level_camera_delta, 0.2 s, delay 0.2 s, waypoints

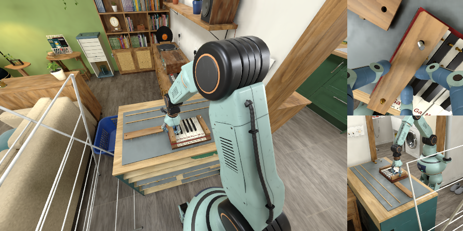R -10 617 420, -3 100 -1, 97 3 25, 33, tips 0 -30 147, 17 13 144, -18 13 144. Base. Head -14 49. Camera 687, 0 75 66, 100 0 0

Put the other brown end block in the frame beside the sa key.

R500503500500500499486t500510497i497495498m502496499 B500500500 E498499
